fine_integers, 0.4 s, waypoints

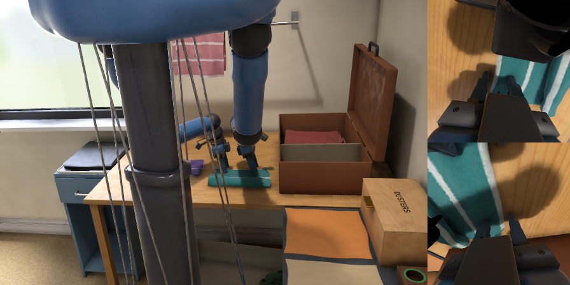R 512 -87 777, 4 -26 -97, 98 21 -1, 43. L 482 42 776, 3 -19 -98, -98 -22 1, 43. Base. Camera -895 -507 1516, 85 37 -38, 37 -93 -8
51169,-8662,77688,18435,22838,-2599,4260,48215,4195,77608,23433,-18780,2120,4288,0,0,0

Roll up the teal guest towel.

51182,-8737,77482,18435,22838,-2600,4260,48232,4186,77300,23432,-18776,2118,4288,8,3,0
